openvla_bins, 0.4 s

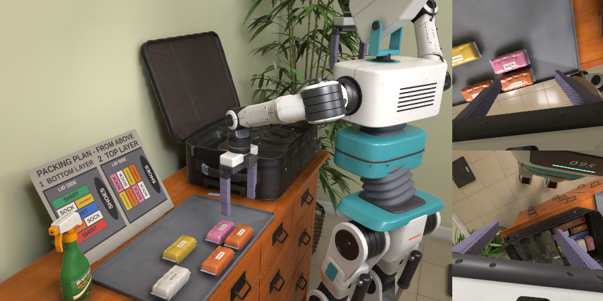R 445 -318 1529, 0 94 35, -86 18 -48, 128. L 38 154 1232, 0 94 35, 58 -29 76, 121. Base. Camera 687, 0 -94 -35

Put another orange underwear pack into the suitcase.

128 128 128 128 128 128 255 130 156 104 128 102 120 241 128 128 128
